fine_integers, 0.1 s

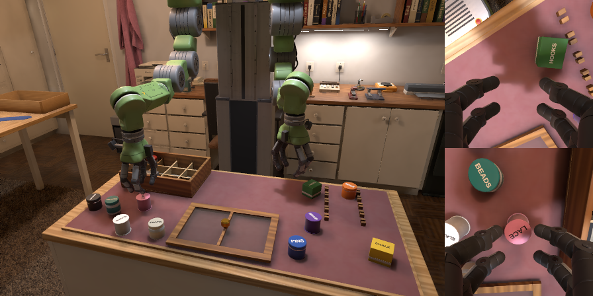R 622 -146 912, -1 0 -100, -100 2 1, 37, tips 19 -26 146, 18 26 147, -18 26 147, -18 -26 146. L 431 276 925, 0 -1 -100, 52 85 0, 47, tips 18 32 146, 18 -31 146, -18 -31 147, -18 32 147. Base. Camera 1302 341 1374, -87 -29 -40, -30 95 -3
62205,-14608,91219,21980,-22376,-67,3661,1867,-2633,14628,1842,2629,14671,-1842,2617,14676,-1842,-2602,14638,43065,27641,92475,8479,30202,-86,4690,1843,3163,14638,1842,-3126,14646,-1842,-3149,14662,-1842,3153,14677,0,0,0

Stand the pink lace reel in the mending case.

62248,-14602,91184,21965,-22396,-63,3662,1867,-2639,14626,1842,2638,14665,-1842,2685,14673,-1842,-2611,14632,42123,32592,91955,9291,30049,-22,4725,1843,3185,14642,1842,-3159,14651,-1842,-3226,14591,-1842,3192,14610,6,13,2
